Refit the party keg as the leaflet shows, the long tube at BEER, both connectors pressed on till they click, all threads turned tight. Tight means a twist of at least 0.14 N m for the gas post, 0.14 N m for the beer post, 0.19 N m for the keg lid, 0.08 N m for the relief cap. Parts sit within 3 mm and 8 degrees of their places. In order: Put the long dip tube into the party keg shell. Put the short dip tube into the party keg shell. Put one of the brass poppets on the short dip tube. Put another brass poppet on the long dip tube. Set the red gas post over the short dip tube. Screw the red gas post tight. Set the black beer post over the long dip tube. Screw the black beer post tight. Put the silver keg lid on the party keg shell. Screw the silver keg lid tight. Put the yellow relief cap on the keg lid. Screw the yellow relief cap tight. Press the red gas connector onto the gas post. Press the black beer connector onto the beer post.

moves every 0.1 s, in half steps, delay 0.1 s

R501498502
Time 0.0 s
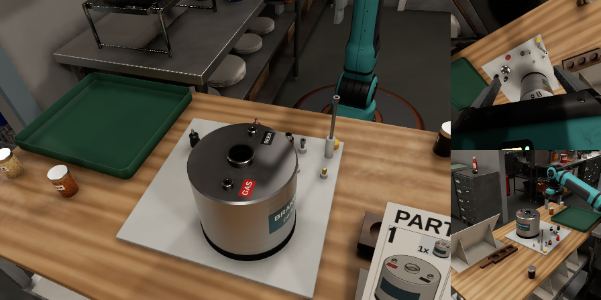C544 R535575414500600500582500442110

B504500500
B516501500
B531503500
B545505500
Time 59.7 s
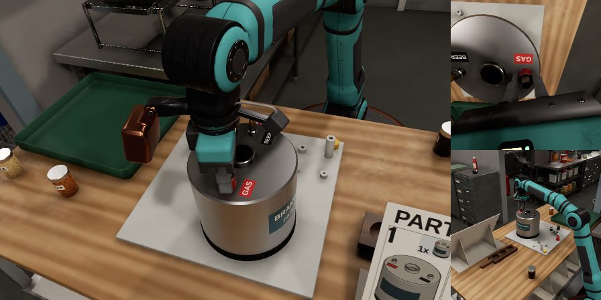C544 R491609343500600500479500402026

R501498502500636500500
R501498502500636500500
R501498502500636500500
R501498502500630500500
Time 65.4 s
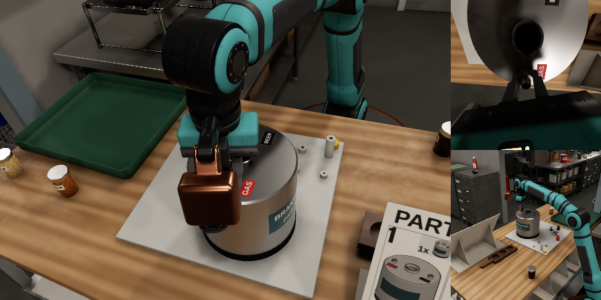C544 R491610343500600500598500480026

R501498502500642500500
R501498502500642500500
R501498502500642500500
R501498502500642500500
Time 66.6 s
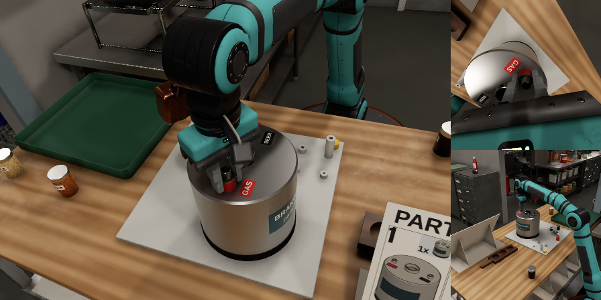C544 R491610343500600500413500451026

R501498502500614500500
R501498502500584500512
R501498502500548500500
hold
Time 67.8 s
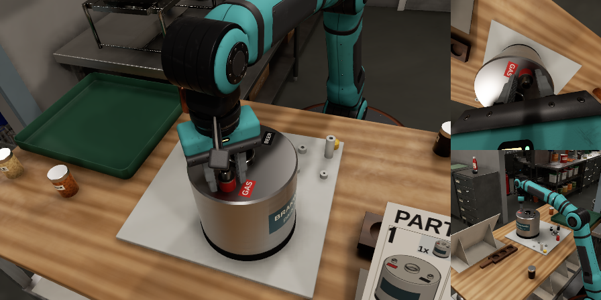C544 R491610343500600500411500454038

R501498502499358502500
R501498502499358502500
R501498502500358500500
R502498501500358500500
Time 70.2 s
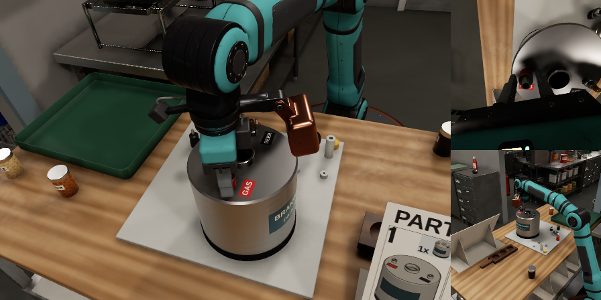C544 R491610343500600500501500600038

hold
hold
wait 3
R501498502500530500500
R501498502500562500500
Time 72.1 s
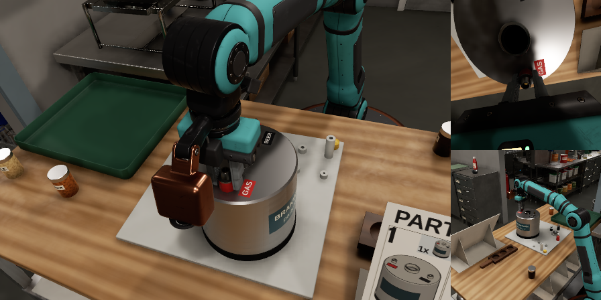C544 R491610343500600500588500452026

R501498502500640500500
R501498502500642500500
R501498502500642500500
R501498502500642500500
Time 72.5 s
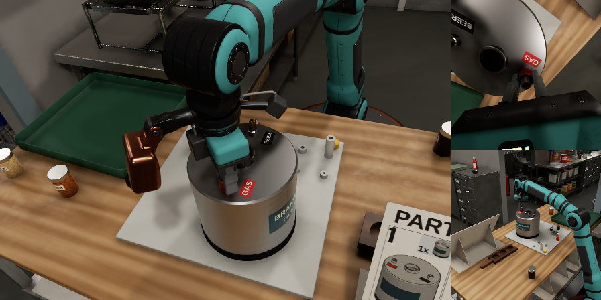C544 R491610343500600500526500403026

R501498502500642500500
R501498502500642500500
R501498502500642500500
R501498502500640500500
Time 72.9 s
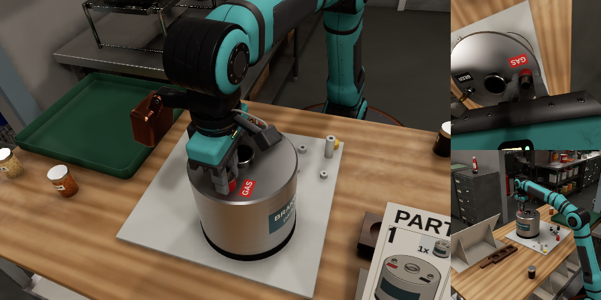C544 R491610343500600500439500421026

R501498502500640500500
R501498502500636500500
R501498502498614499500
R501498502500584500512
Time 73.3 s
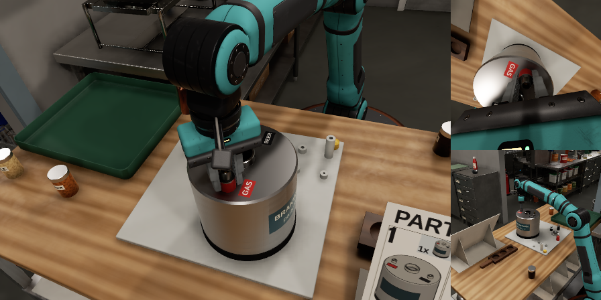C544 R491610343500600500402500478026

R501498502500548500500
hold
hold
R500498500500496500500
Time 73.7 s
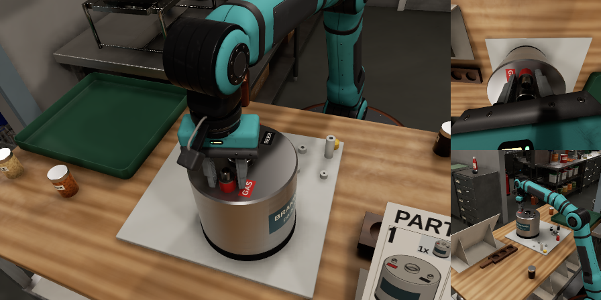C544 R491610343500600500401500516038

R499498502500470500500
R499498502500438500500
R501498502500404500500
R501496502500380500500
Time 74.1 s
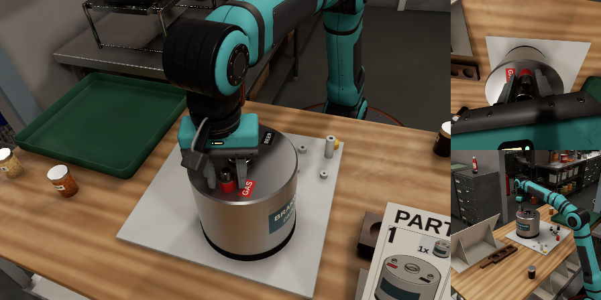C544 R491610343500600500400500503038

R502496501500366500500
R501496502500360500500
R501498502498358499500
R501498502498358501500
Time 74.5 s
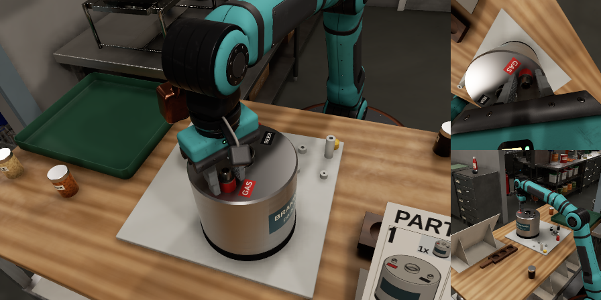C544 R491610343500600500423500437038

R501498502498358501500
R501498502499358502500
R501498502500358500500
R499498502500360500500
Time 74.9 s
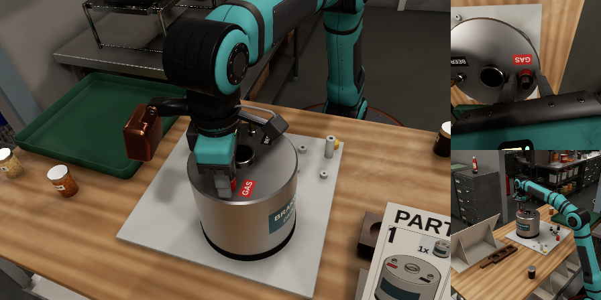C544 R491610343500600500493500400038

R499496502500360500500
R501496502500360500500
R501496502500358500500
R501498502498358499500
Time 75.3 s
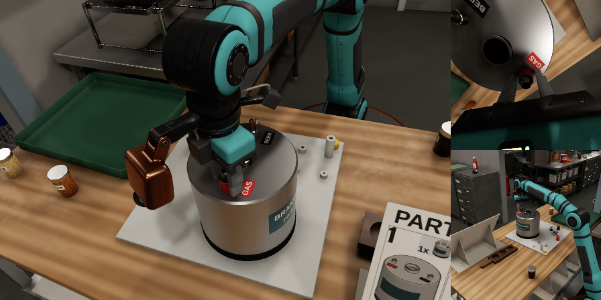C544 R491610343500600501574500433038

R499498502498358499500
R501498502498358499500
R501498502500358500500
R501498502500358500500
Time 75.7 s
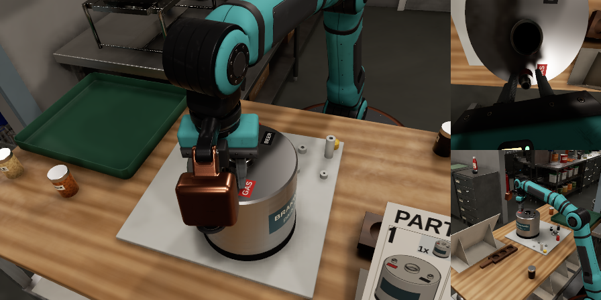C544 R491610343500600500600500508038

R499496502500360500500
R499496502500360500500
R499496502500360500500
R502498501500364500500
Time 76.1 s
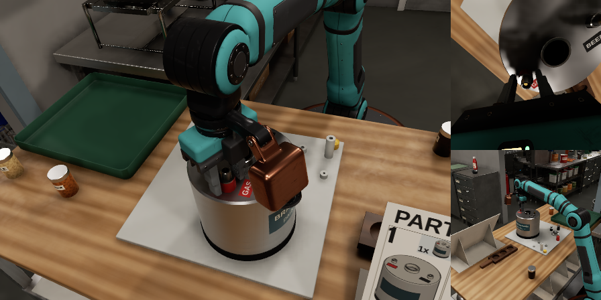C544 R491610343500600500571500571038

R502498501500386500500
R502498501500416500500
R501498502502452501500
hold
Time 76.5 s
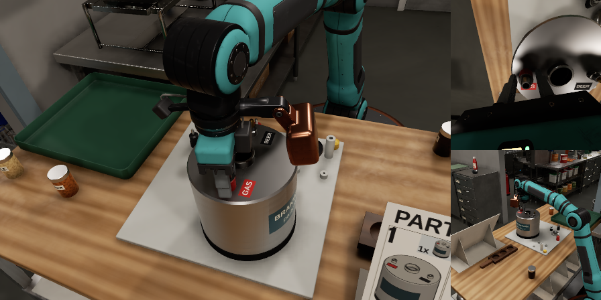C544 R491610343500600499506501600038

hold
R501496502500500500462
hold
hold
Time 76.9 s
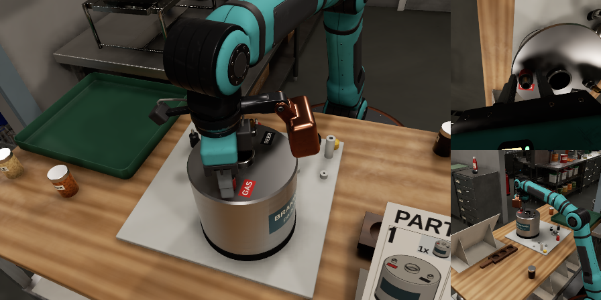C544 R491610343500600500500500600027

hold
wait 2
R499498502500530500500
R499498502500562500500
R499498502500598500500
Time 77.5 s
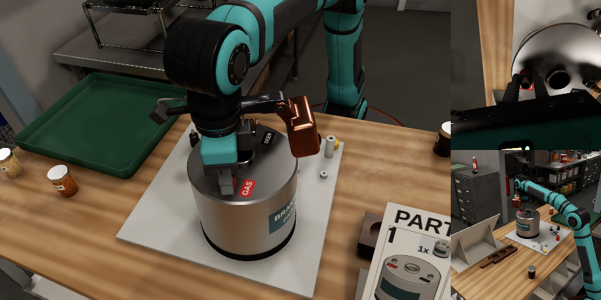C544 R491610343500600500503500600027

R499498502498620499500
R501498502498634499500
R501498502498640499500
R501498502500642500500
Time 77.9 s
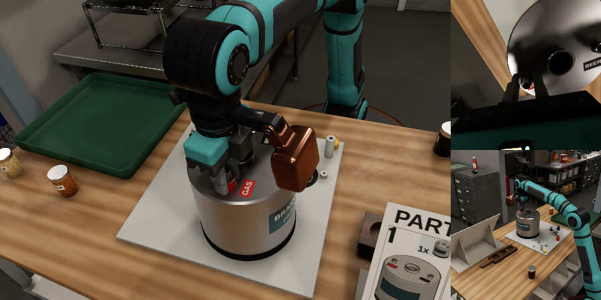C544 R491610343500600500569500573027

R501498502500642500500
R501498502500642500500
R501498502500640500500
R501498502500640500500
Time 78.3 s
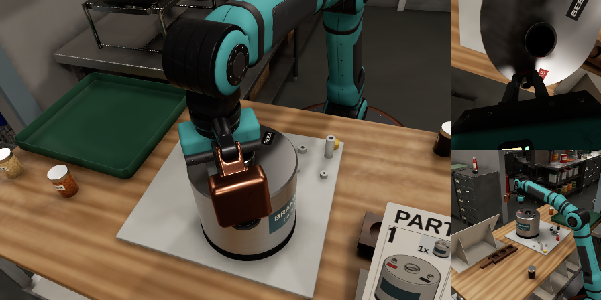C544 R491610343500600500599500510027

R501498502500640500500
R501498502500642500500
R501498502500642500500
R501498502500642500500
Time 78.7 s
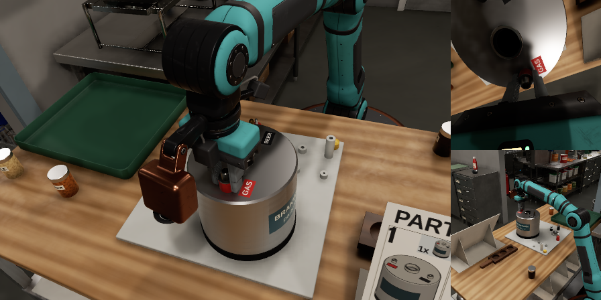C544 R491610343500600500576500436027

R501498502500642500500
R501498502500642500500
R501498502500642500500
R501498502500642500500
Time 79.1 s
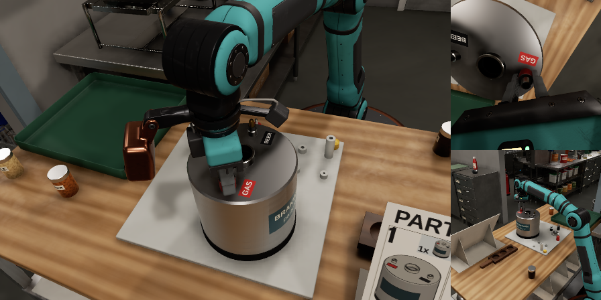C544 R491610343500600500506500400027

R502498501500642500500
R502498501500640500500
R502498501500640500500
R501498502500642500500
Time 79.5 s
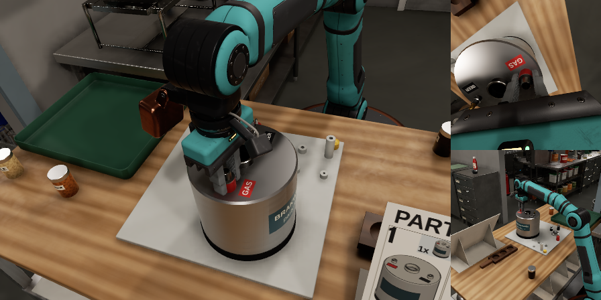C544 R491610343500600500432500427026

R499498502500638500500
R499498502500616500500
R501498502500586500500
R501498502500548500500
